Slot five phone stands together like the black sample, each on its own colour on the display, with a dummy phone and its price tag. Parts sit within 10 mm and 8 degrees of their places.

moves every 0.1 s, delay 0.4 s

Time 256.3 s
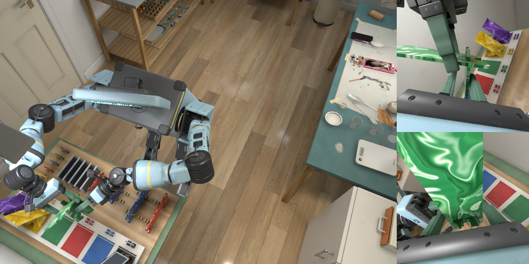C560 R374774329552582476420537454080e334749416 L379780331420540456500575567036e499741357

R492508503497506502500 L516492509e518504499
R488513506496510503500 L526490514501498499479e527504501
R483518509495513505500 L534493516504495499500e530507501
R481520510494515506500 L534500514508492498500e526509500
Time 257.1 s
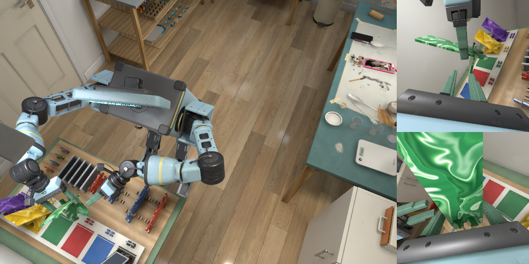C560 R367781332541583462411529466080e325748424 L392777336423543453497572570024e509744357

R480521511494515506500e485508517 L523517505512487496500e504507498
R479521510494515506500e485512514 L522516505512487496500
R478520511493516506500e487512512 L522515506512487496500
R479519509493516506500e490509510 L522514506511487497500
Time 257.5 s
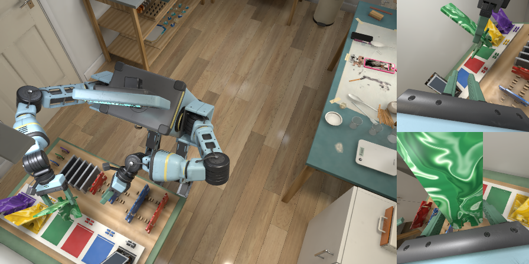C560 R358790337523580445403518485080e317744437 L402782339435555447486559579024e514746357

R479523505494515506500e493513502 L522515506512487497500
R478524496494516506500e496517493 L522515506512487496500
R477527487495517506500 L522515506512487496500
R478529479496515505500 L522515507512487496500
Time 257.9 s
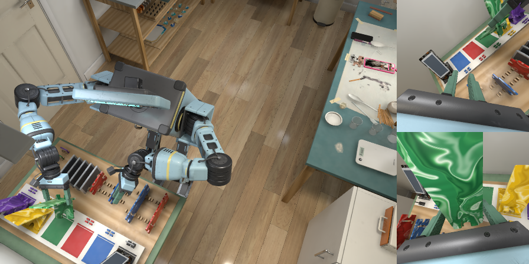C560 R349799341502575434401509507080e311749443 L412789342449568447472545585024e516747357

R481527474497513504500 L523515507512486496500
R486522477498511503500 L523515507512486496500
R491513485499507502500 L522515507512487497500
R496506493499503502500 L522515508512487497500
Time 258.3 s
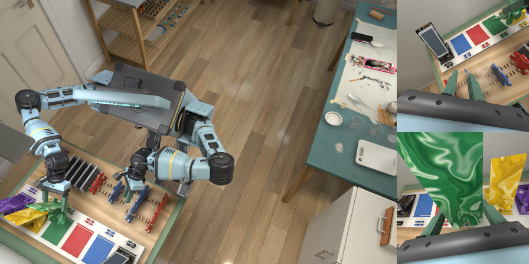C560 R340811338480570431405502530080e310755441 L422796344463579451457532585024e518747358

R499501498500501501500 L522514508512487496500
L522514508512487496500
R500499500 L522514508512487496500
R500500500 L522514508512487497500e510505502
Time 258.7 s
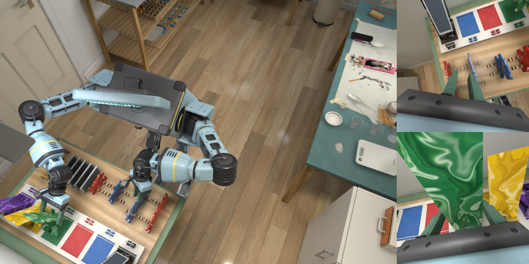C560 R334819330468567433410499543080e314761431 L432802347476589461441519579024e521749358

L522513508511487497500e511504503
L522513509511487496500
L521514509512487496500
L520518508512488497500
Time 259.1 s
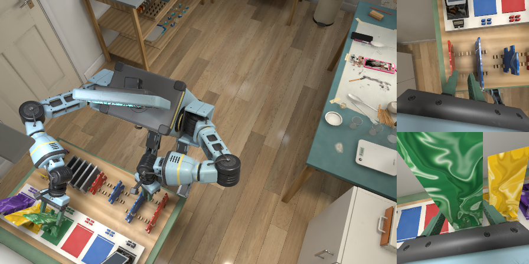C560 R334819330467567433410499543080e314761430 L442809351488596474427510568024e525751358

L518523507510489497500
L512524505507492498500
L505520502
L501512501
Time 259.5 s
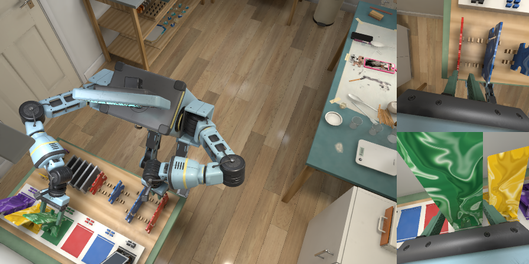C560 R334819330467567433410499543080e314761430 L451815355497599490415503553024e530754359

L500505500
L500501500
hold
hold
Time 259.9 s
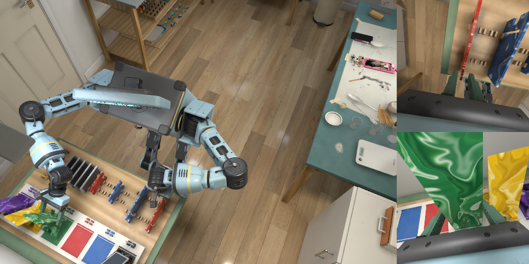C560 R334819330467567433410499543080e314761430 L456824356500600498411501545024e533760358

hold
R501510499503500498500e503500496 L500510501
R501520497507500496500 L501520502501500499500
R500524495509501496500 L501526501e497507496
R500521496509501496500 L501525501501500500500
R500516498508500496500 L500518501
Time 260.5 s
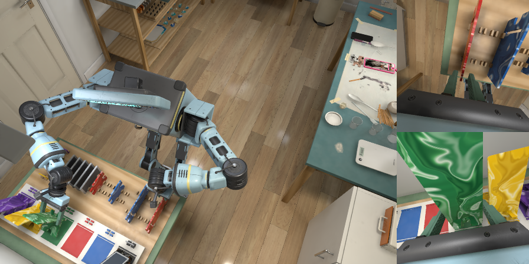C560 R334819330467567433410499543080e314761430 L456825356500600498411501545024e533761358

R499510498507500496500 L500510501500500500476
R499509498507500497500 L500505501
R499508498506500497500
R500505498504500498500
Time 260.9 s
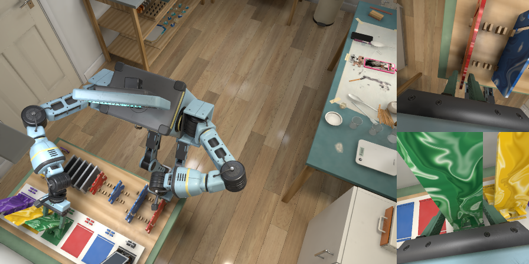C560 R334829328471577443410498544080e317764425 L456835357501600499411501545024e532764356

R500503499502500499517e504498496 L500498500
Re502497499 L500489500
L500477500
L500464500
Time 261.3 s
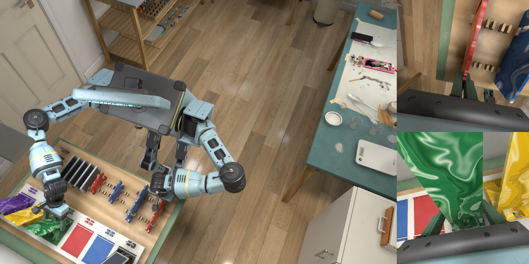C560 R334833327475583451410499543080e319766422 L456838357501600499411501545005e531765356

R500498501 L499456499
R503488507 L493455496501502502500e500482506
R507476513500499501500 L485458493503504504500e494483503
R511470513500495504500 L473468487504506507500e486489497
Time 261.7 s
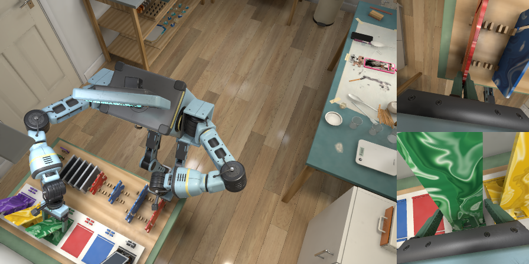C560 R334834327476585452410499543097e320766422 L456833357501600500411501545005e532763357

R513471509500491508500 L463479481505508510500
R513477503500488511500 L459485478506509512500
R513483499500486512500 L458485478507510512500
R513486498499485512500 L458485479506510512500
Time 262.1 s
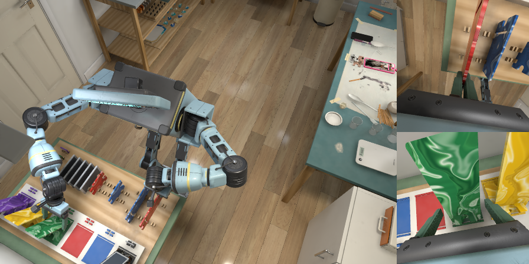C560 R335829330476584452410498543097e318763424 L453814355498600502412497548005e531756359

R512486498499485512500 L458485479506510512500
R512486497499486512500e507487500 L458484479506509512500e468505490
R513486497499486512500 L459484478506509512500e466506492
R513485497499485512500 L459484478506509512500e462508493
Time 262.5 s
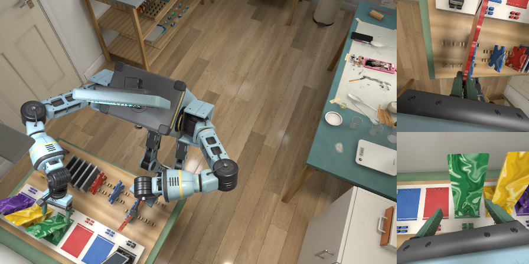C560 R341818332472580447405485527097e319756426 L436806347483598513421478558005e521757354

R512486497500486512500 L459485479506509512500e458511494
R513486497499486512500 L463485481505509511500e457508497
R513486498499486512500 L469489484504507509500e461506500
R513486498499485512500e503494501 L479492489503504506500
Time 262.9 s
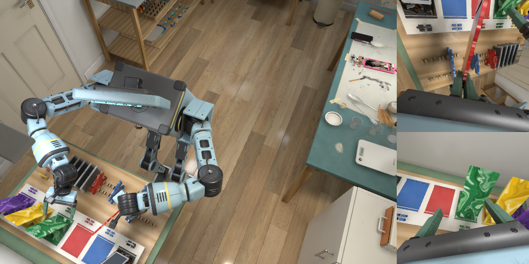C560 R347812331470574439406467506097e322751426 L417799338469591526436460566005e506759350

R514485497499485512500e499500501 L489495494502502504500
R513486498500486512500e499502500
R513485497499486512500e502496501 L499498499
R514486498499486512500e504491502
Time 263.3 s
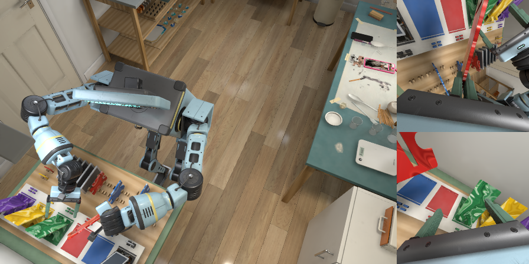C560 R352806330471568432414450486097e324747426 L401793330460583539453445569005e487763348

R514486498499486512500e504492502
R514486498499486512500e499500501
R514487498499485512500e498502501
R513486497499485512500e500497502
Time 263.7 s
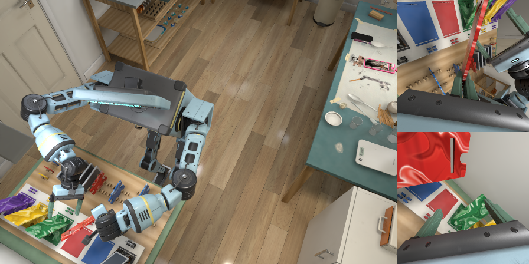C560 R358799328475562425430435469097e325746427 L398791328458581542456442569005e483764349

R514486498499486512500
R515485498499486512500 L501500500
R514487498500486512500e499502500
R513488498500486511500e497503501
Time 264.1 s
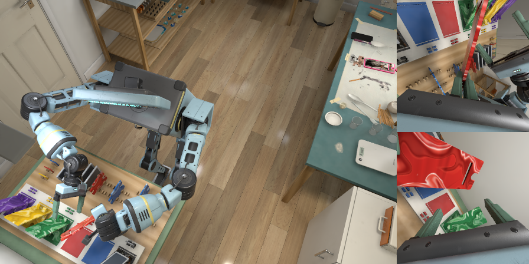C560 R364793328481556420452423457097e325744428 L398791328458581541456442569005e483764349

R511489498499488510500
R508491499499492507500
R505496500500495504500
R502498500
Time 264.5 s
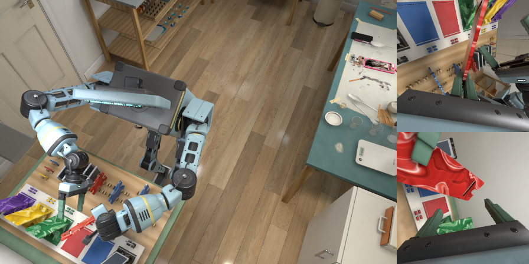C560 R371787327489553416477416450097e326742428 L398791328458581541456442569005e483764349

hold
hold
hold
hold
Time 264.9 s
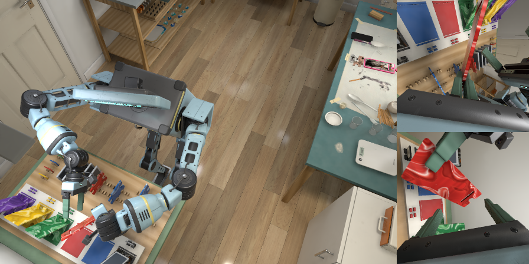C560 R374784326495551414494414449097e326741429 L398791328458581541456442569005e483764349

R501501497499497503500
R502503494499494506500
R503506492499491508500
R504507490499488509500
R504507489499487510500
R504506489499488511500
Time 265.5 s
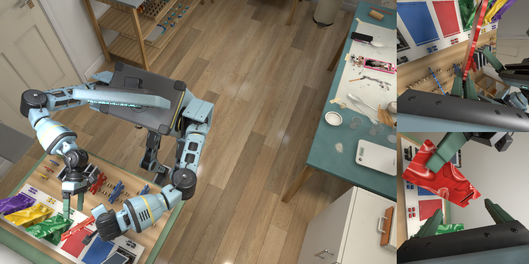C560 R375783326496551414497414449097e326741429 L398791328458581541456442569005e483764349

R504507489499488511500
R503507489499488510500
R503507489499489509500
R503508487499491507500
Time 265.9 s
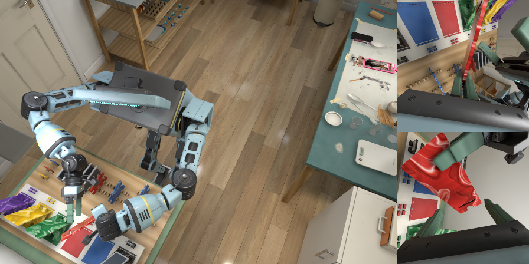C560 R376786321503549413517414452097e326743427 L398791328458581541456442569005e483764349

R504508487500495504500
R503508488
R502504493e506500495
R500501498
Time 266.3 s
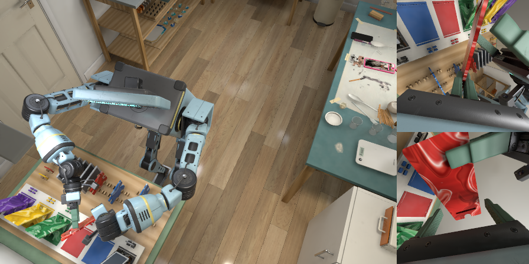C560 R378789316511549414538418458097e328744425 L398791328458581541456442569005e483764349

hold
R499500500500500500460
R500500500500500500460
R500500500500500500460
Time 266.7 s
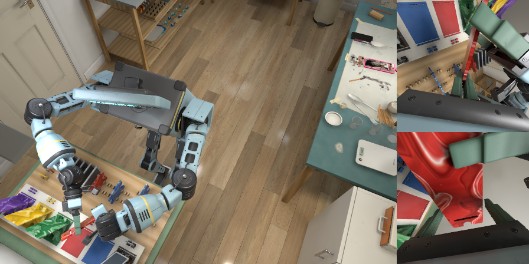C560 R379793312513550414543419460097e331745421 L398791328458581541456442569005e483764349

R500500500500500500490
R500500500500500500490 L499500500500500500525
R500500500500500500490
L500500500
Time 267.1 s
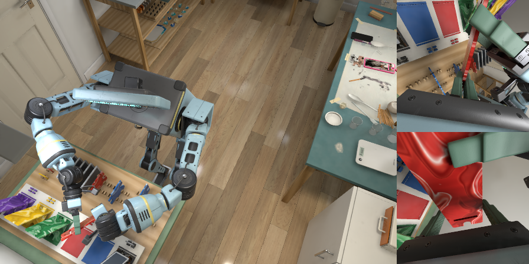C560 R379792312513550414543419460081e331745421 L398791328458581541456442569005e483764349

hold
R499499499 L501498499
R489496492e496506499 L506490495
R480493486502502498500e496507499 L511483493499499499494
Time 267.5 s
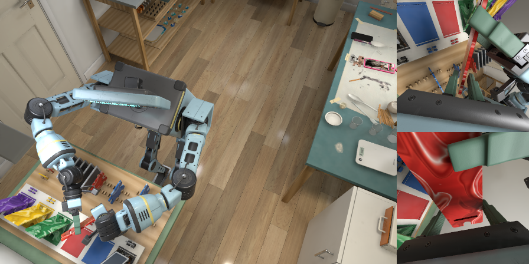C560 R379792312513550414543419460080e331745421 L398791328458581541456442569029e483764349

R482492492506505493500 L514488502496496495500
R491493502509508489500 L516499514494492490500
R497491508510510488500 L515507522493490488500
R499492510510511488500 L513513526493489488500e524485504
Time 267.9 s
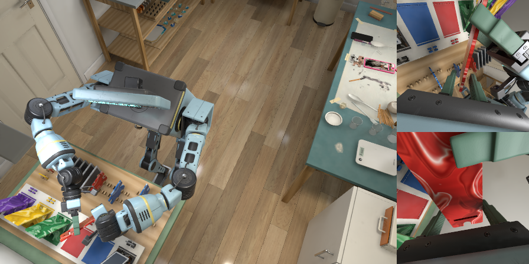C560 R377792310513550414543419460080e331746421 L399789327458581541456442569030e483763349

R499493510510511488500 L511515526493489488500e519483506
R499494510511510488500 L511515526494489488500
R499493510511510488500 L511515526494489488500
R500493510511510488500 L511515527493490487500
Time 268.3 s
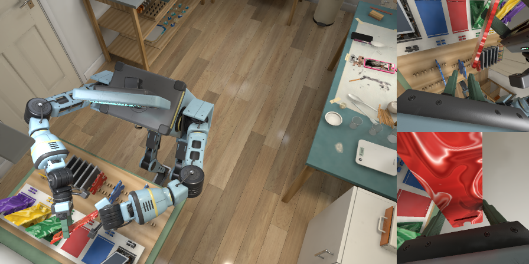C560 R372788309511558419526420446080e331745421 L405788332465588530442454567024e491758350

R500493510510510488500 L510515527493490487500
R500493510510510488500e503495501 L506516529494489488500e491482508
R500492510510510488500 L495518532494490489500
R501492510511510488500 L482519534495492491500
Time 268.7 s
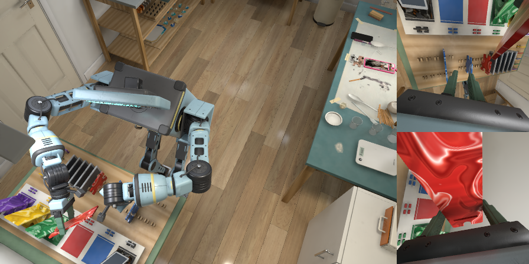C560 R371785314510568428502427432080e331743422 L411795343477596515425473560024e498751352

R500493510511510488500 L470518532497495494500
R500493510510510488500 L462516528499498497500e453498509
R500492510510510488500 L458515525
R500491510510510488500 L457514524500500500500
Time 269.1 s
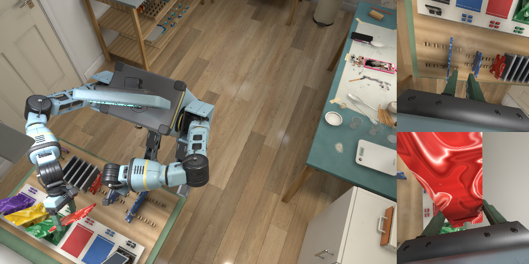C560 R371782318513577437479440423080e332742422 L413802356494600503413493549024e493744356

R501492510511510488500 L456513524
R501492510510510488500 L457514523e455508517
R501492509509510489500 L461518521e460510517
R501493508509508490500 L467521517499501500500
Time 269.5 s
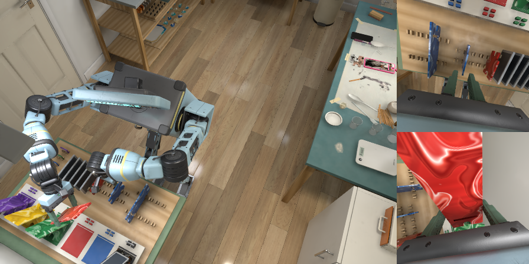C560 R371779322519583448457459420080e332742422 L397810369500600499411500545024e473743359

R501495506506505493500e502497500 L481520510
R501498503503503496500 L493516504
R501498501501502498500 L499509500
hold
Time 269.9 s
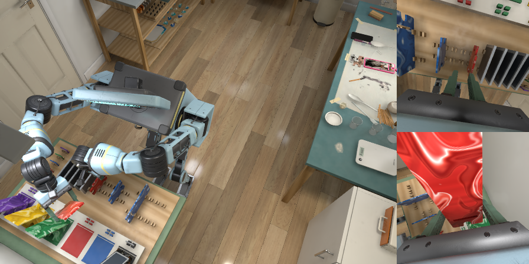C560 R371775327527586457439481423080e333742422 L379816379500600499410500545024e454748366

hold
hold
hold
hold
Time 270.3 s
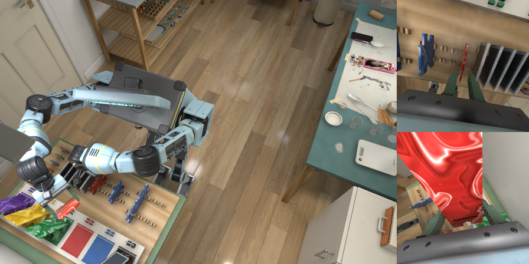C560 R372774328531587461433491426080e333741422 L373823382500600499411501545024e447752368

R500500501502502498500 L501510501500499500500
R501500501505505495500 L501521501
R501500500507507492500 L501527501
R501500501508508490500 L500527500
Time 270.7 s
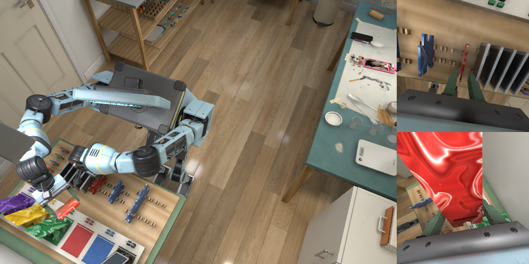C560 R372774328531587461433491426080e333741422 L373823381500600499411501545024e448752368

R502500501509509490500 L500520500
R502500501510509490500 L500511500500499500476e498504500
R502499501509509489500 L501505500e499499501
R502499501509509489500e499510494 L500499500
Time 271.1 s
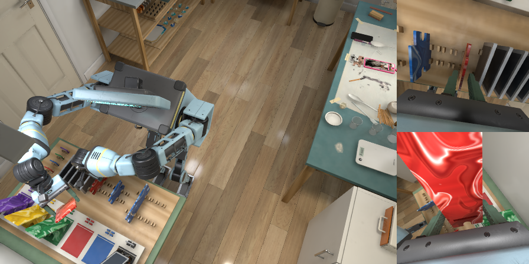C560 R372774329536587465427503432080e334742421 L374832382500600499411501545024e447756367

R501499501508508491500 L500486500
R501501501507507492500 L500472500
R501499501504505495500 L500458500e508479504
R501499501502502497500 L501452500500501500500e508476506
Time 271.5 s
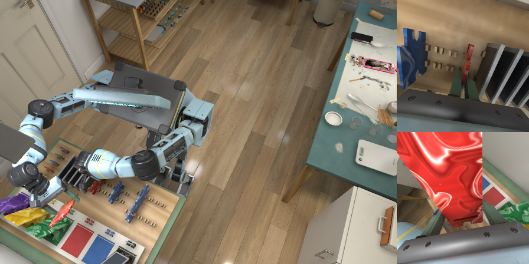C560 R373774329545585472421524444080e335745418 L374837382500600499410501544005e446758367

L502456494496505501500e510477505
L504468488492509503500e511480503
L505482485489511504500
L505493483488513504500
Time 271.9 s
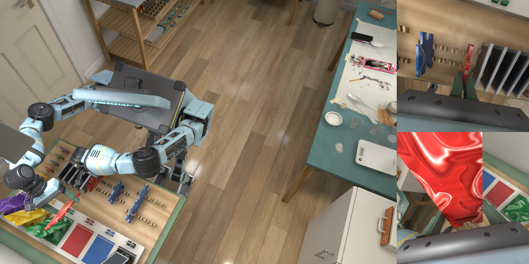C560 R373774329551582475419537454080e334748417 L374823382500600498410501544005e448753367

L504497482488513504500
L504497482488513504500
L504497482487513504500
L504496483487513504500
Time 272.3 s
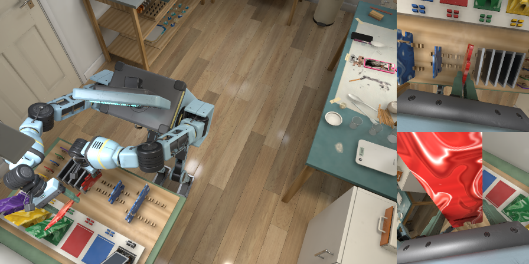C560 R373774329552582475419538454080e334748417 L376811377495599486417503556005e453744369

L504496484488513504500e515490499
L504496483488513504500e515490499
L504496483487513504500e516496495
L505496483487513504500e518505488
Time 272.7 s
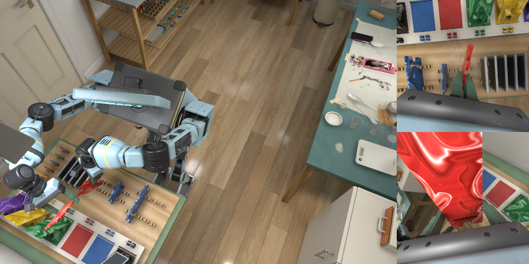C560 R373774329552582475419538454080e334748417 L377810369484594470430511570005e458741367

L504497484488513504500e519506488
L504496484488512505500
R500500500 L504496484487513504500
L504495484487513504500
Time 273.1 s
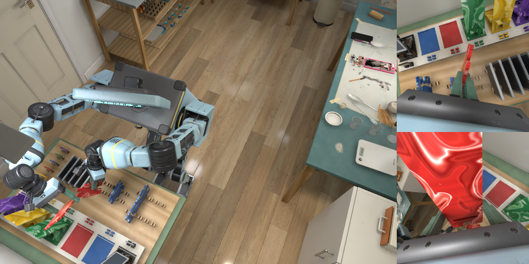C560 R373774330552582475419538454080e334748417 L379808361471586457444522580005e465737366

L504496484488513504500
L504495485488513504500
L504495485488513505500
L504496485488513505500
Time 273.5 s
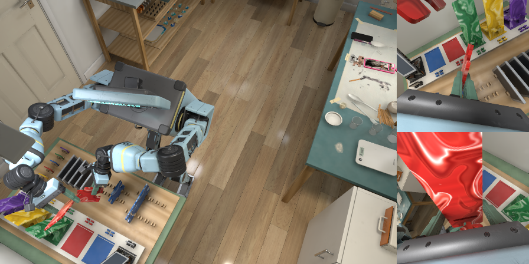C560 R373774329552582475419538454080e334748417 L381806354457574449459534585005e473739362

L504496485488513504500e521507493
L504495485487513504500e521507494
L504495486487513504500
L504495486488512504500
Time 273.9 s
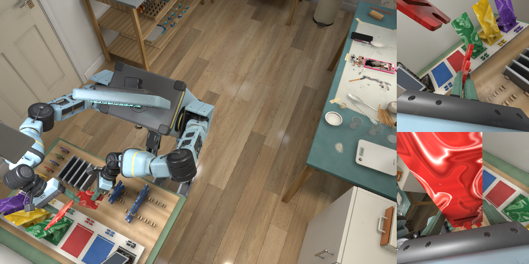C560 R373774329552582475419538454080e334748417 L383804347441561447474548584005e482740359

L503495487489512504500
L503496489490511504500
L503498492493507503500
L502498496496504502500
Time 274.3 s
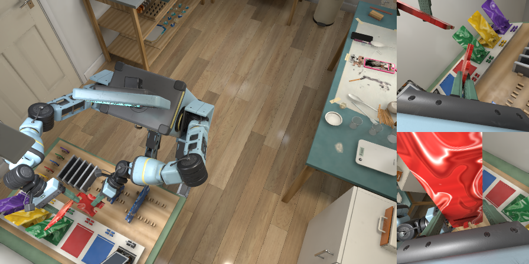C560 R373774329552582475419538454080e334748417 L384802341428548450487562577005e492744355

hold
L500500500499500500500
L500500500
hold
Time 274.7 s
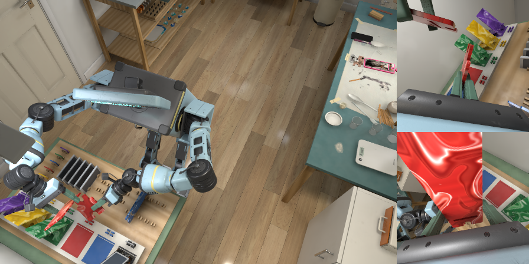C560 R373774329552582475419538454080e334748417 L385801337419538455494571570005e500751352

hold
L500491493499500499500
L500482486498501498500
L499478483498501498500
L499477482498501498500e503486507
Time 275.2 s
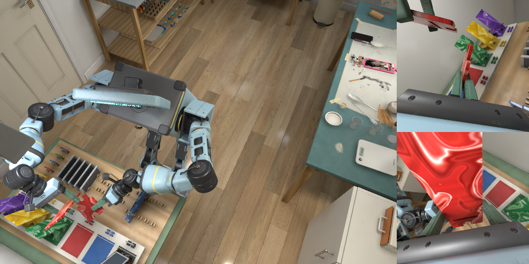C560 R373774329552582475419538454080e334748417 L385801337419537455494572569005e501752352

L500479483498501498500e504491505
L500481485498501498500e503494504
L500488490498500499500e502497502
L500494496e502500500
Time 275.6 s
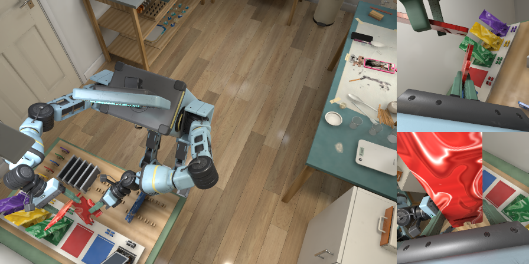C560 R373774329552582475419538454080e334748417 L385795332419538455497573568005e502746355

L500497499499500500500e501502499
Le501502499
hold
hold
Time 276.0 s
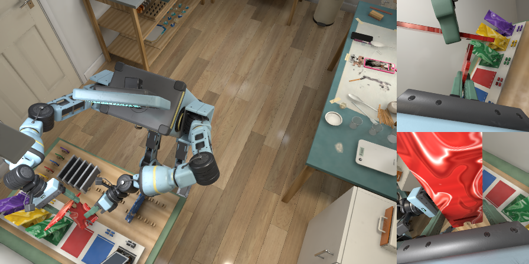C560 R373774329552582475419538454080e334748417 L385787325420539455500575566005e503743356

hold
hold
hold
L500499499
